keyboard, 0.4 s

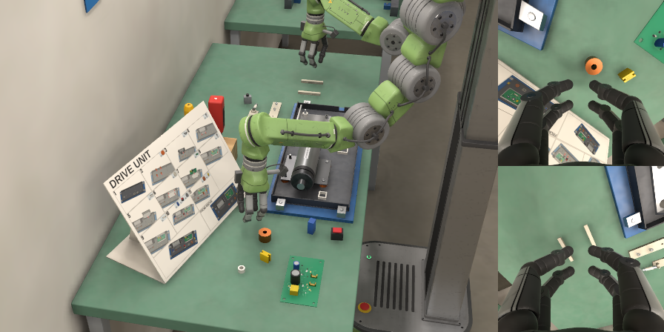R 205 1125 2074, 0 100 0, -59 0 -81, 21, tips 19 -19 146, 18 19 147, -18 19 147, -18 -19 147. L -15 1167 1326, -8 99 -6, 26 -4 -97, 24, tips 18 20 146, 18 -20 146, -18 -20 146, -18 20 146. Base. Camera 1246, -1 61 79, 100 2 0

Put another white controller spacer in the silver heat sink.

L> a24 f7 s89 i1 q2 j2 x1
